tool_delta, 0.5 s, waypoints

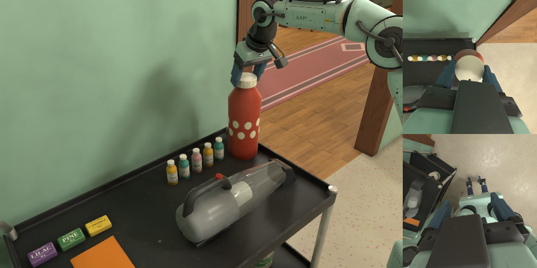R 579 272 697, 0 100 0, 99 0 -13, 94. L 113 405 895, -18 92 34, 89 0 45, 63. Camera 1516, -2 55 83, 100 4 0

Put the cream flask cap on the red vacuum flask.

R502498500500500500500 L498502508463499588490
